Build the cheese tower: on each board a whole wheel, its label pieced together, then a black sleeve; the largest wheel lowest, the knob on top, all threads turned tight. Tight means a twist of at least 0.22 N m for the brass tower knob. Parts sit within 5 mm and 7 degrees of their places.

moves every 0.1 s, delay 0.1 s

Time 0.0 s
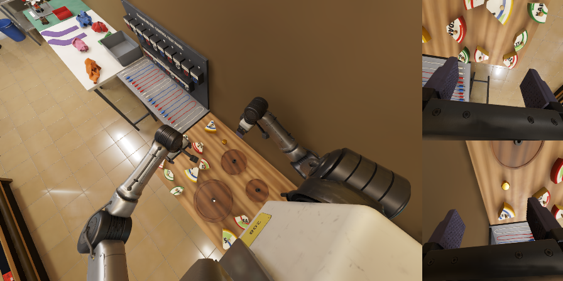C568 R548668334500600500429500429094e604649282 L466661300500600500429500430094e427621228 E455568

hold
R500497500 L500497500
R500491500e500491500 L500491500e500491500
R500482500e500482500 L500482500e500482500
R500476501e500477501 L500476500e500477500
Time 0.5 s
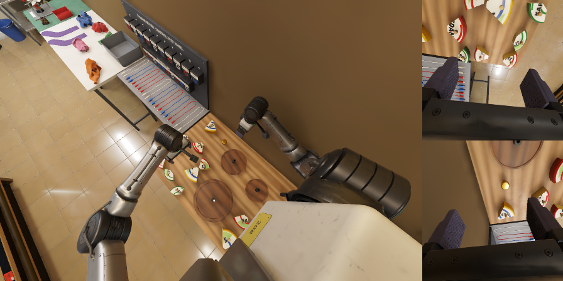C568 R548667334500600500429500429094e604651282 L466660300500600500429500430094e427622228 E455568

R500474500e500478502 L500474500e499477501
R500476500e500479501 L500476500e500478501
R500479500e500479500 L500479500e500479500
R500485500e500480498 L500485500e501481499
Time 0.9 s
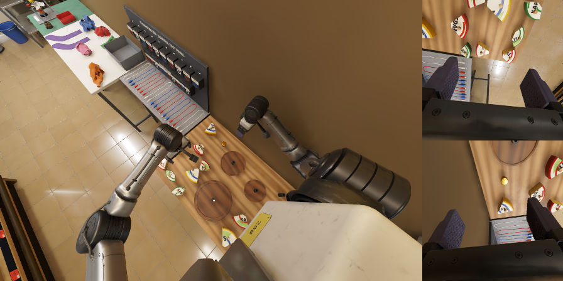C568 R548666334500600500429500429094e604649282 L466659300500600500429500430094e426620228 E455568

R500493500e500486497 L500492500e501488499
hold
hold
hold
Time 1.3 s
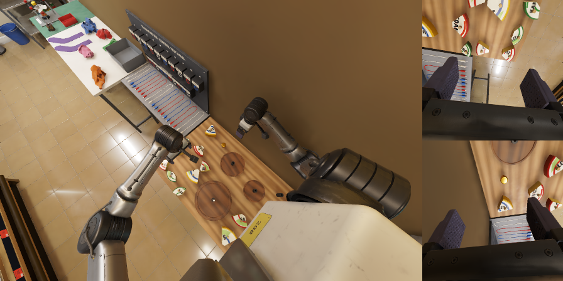C568 R548668334500600500429500429094e604649282 L466661299500600500429500430094e427621228 E455568

hold
R496505486502500502500e512496494 L495504486500503500500
R491512470504500504500e525490487 L489510470500506500500
R489522452506500506500e529491470 L482516451500509500500
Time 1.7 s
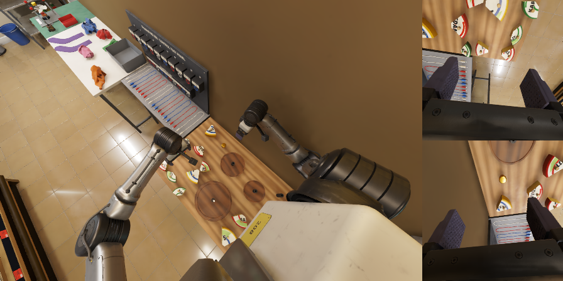C568 R546670328498600503429500429094e609648279 L464663293500600500426500433094e423622223 E455568

R490528445508500508500e525495448 L479518443500511500500
R496535442510500511500e526492430 L476521436499512500500
R504537448512500512500 L477521436499512500500
R510531462511500511500 L478520436500512500500
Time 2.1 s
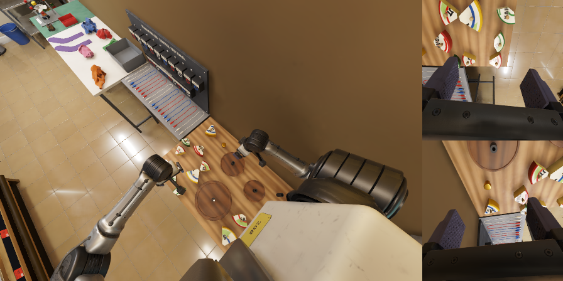C568 R544684305483597517429500430094e621643253 L454671268500600500416500446094e411625198 E455568

R510523474508500508500 L478519435500512500500
R506512488505500505500 L479518435500512500500
R502504497 L481516435500512500500e487483437
L483515433499512500500e490478437
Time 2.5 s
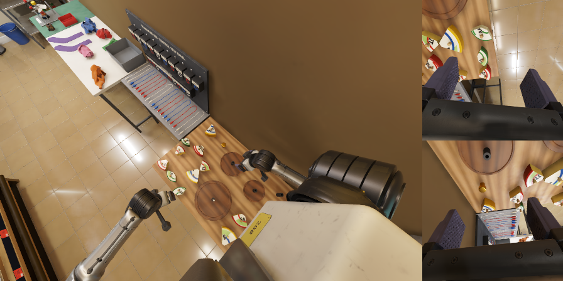C568 R547690298476594525429500430094e625638240 L445679240500600501407500463094e404620170 E455568

R500500500 L485513433499512500500e494476437
L488512431500512500500e499473437
L489510431500511500500
L491508430500511500500
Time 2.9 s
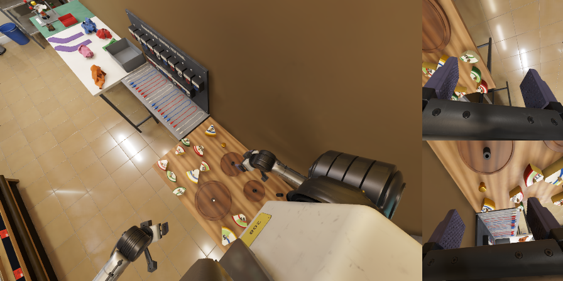C568 R547690298476594525429500430094e625638240 L440684214500600500403500478094e403612149 E455568

L494507431500511500500
L497506429499511500500
L498504429499511500500
L500502430500510500500
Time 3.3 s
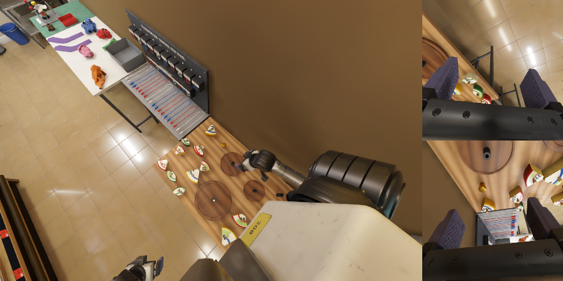C568 R547690298476594525429500430094e625638240 L438686184500600500400500494094e407596125 E455568

L502501430500510500500
L504499430500510500500
L505498434500509500500
L505497445500507500500
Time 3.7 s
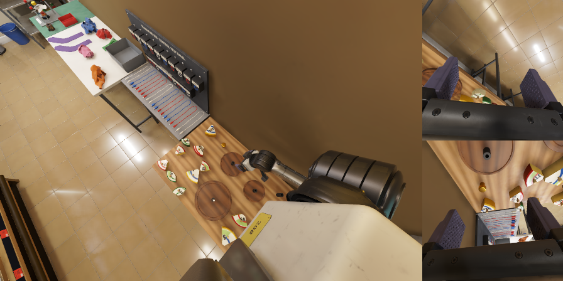C568 R547690298476594525429500430094e625638240 L439686153500600500400500509094e414578110 E455568

L505498461500505500500
L503499480499503500500
L501500494
L499500500
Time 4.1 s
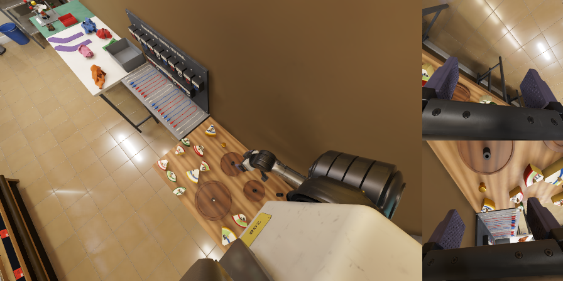C568 R547690298476594525429500430094e625638240 L441686139500600500401500516094e417569106 E455568

hold
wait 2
B500500498
B501500494
B502500488
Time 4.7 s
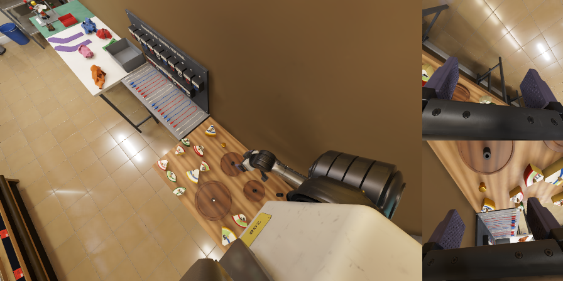C568 R547690298476594525429500430094e625638240 L440686139500600500401500516094e417569106 E455568

B503500480
B504500473
B506500466
B507500461
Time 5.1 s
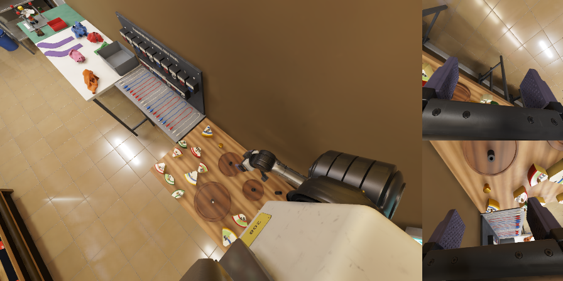C568 R547690298476594525429500430094e626638239 L440686139500600500401500516094e415569108 E455568

B508501455
B509501449
B511501443
B512502438
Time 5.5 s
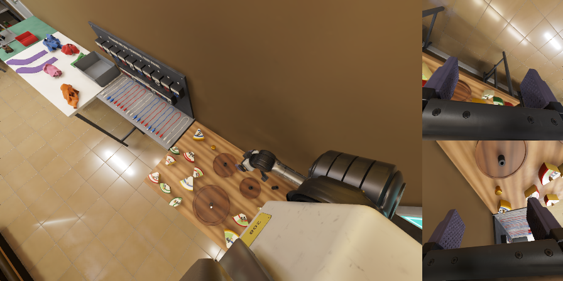C568 R547690298476594525429500430094e625638240 L440686139500600500401500516094e417568106 E455568

B513503433
B513504429
B514505426
B515506423
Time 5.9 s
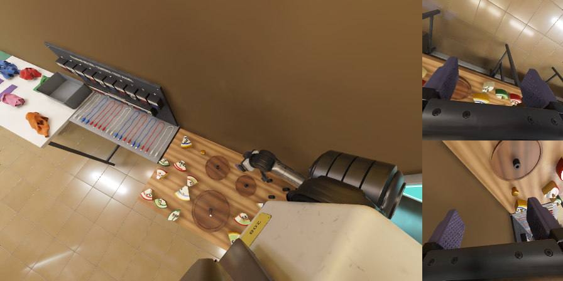C568 R547690298476594525429500430094e625638240 L440686139500600500401500516094e417569106 E455568

B516507420
B516509417
B516510415
B515511415
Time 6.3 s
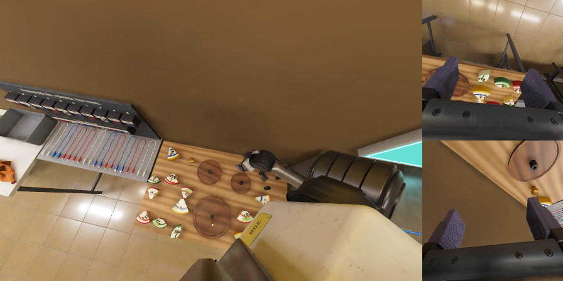C568 R547690298475594525429500430094e625638237 L440686139500600500401500516094e412569110 E455568

B514512415
B514513414
B513514415
B512514416
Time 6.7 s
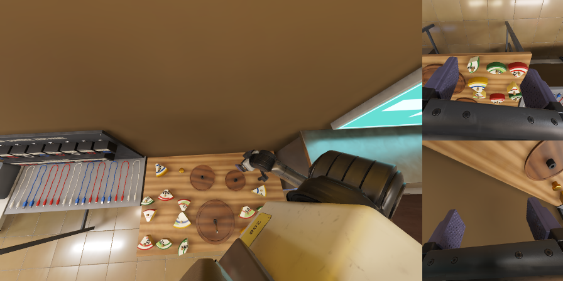C568 R547690298475594525429500430094e625638237 L440686140500600500401500516094e413569110 E455568

B511514417
B509514420
B507514423
B506514426
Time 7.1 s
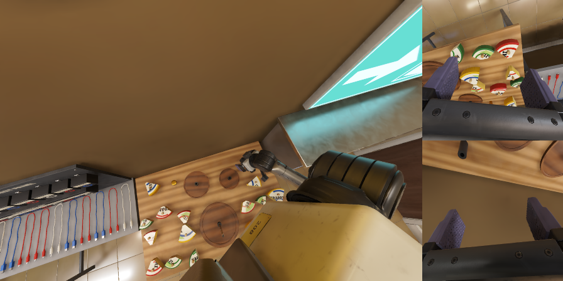C568 R547690298475594525429500430094e625638240 L440686139500600500401500516094e417569106 E455568

B506513430
B505512434
B503511439
B502510443
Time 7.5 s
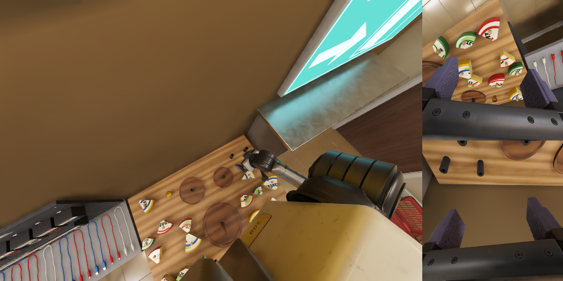C568 R547690298475594525429500430094e625638240 L440686140500600500401500516094e417569106 E455568

B502509449
B501508455
B500506461
B501505467
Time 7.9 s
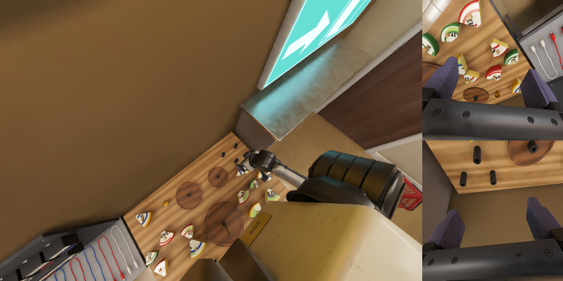C568 R547690298475594525429500430094e625638240 L440686140500600500401500516094e417569106 E455568

B501504474
B500503481
B499502488
B500501494
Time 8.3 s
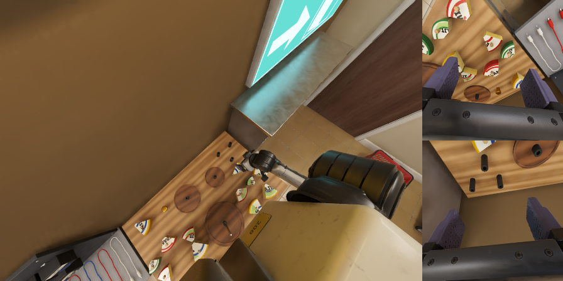C568 R547690298476594525429500430094e625638240 L440686139500600500401500516094e417569106 E455568

hold
hold
hold
hold
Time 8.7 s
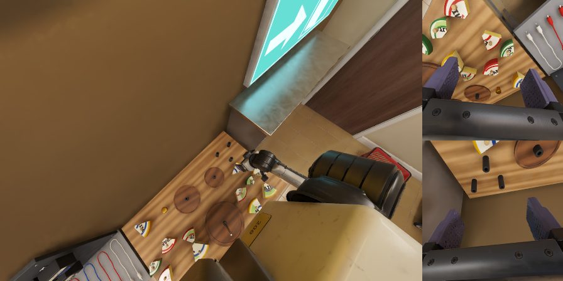C568 R547690298476594525429500430094e625638240 L440686139500600500401500516094e417569106 E455568

hold
hold
E505500
E526501
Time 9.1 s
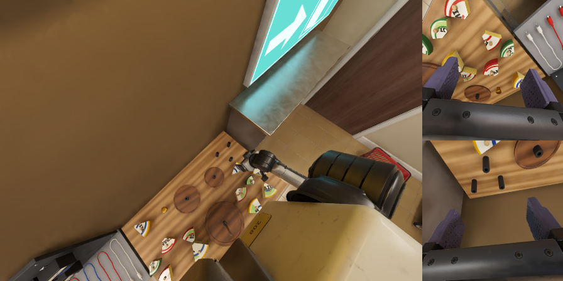C568 R547690298476594525429500430094e625638240 L440686140500600500401500516094e416569107 E455568

E558501
E591502
E616502
E625503
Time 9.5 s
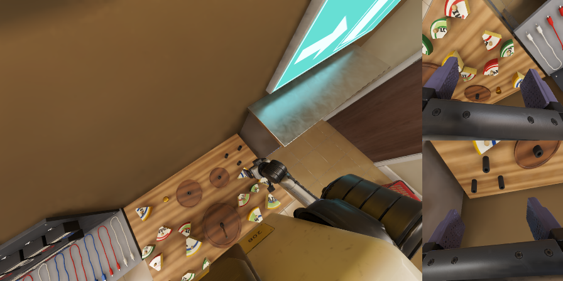C568 R564690281485594531410500456094e620638201 L413686164500600500411500546094e380568140 E473568

E617502
E591502
E555501
hold
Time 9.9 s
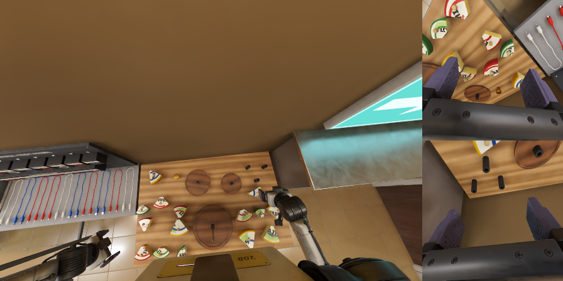C569 R577690253498594535400500495094e597638158 L392686205500600500437500577094e352568196 E497569

hold
hold
hold
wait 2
R504502493498493500500
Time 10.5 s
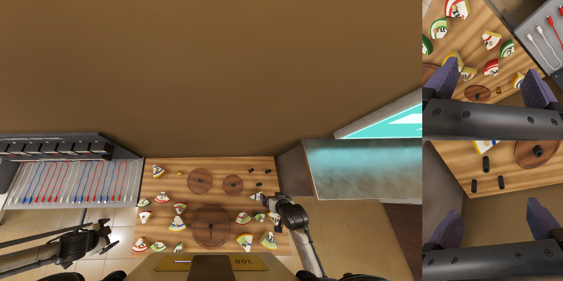C569 R577690249500594535400500500094e592638153 L390686212500600500441500581094e350568205 E500569

R510504485496485500500
R517507475493477499500
R520509469492471498500
R522510465491467497500
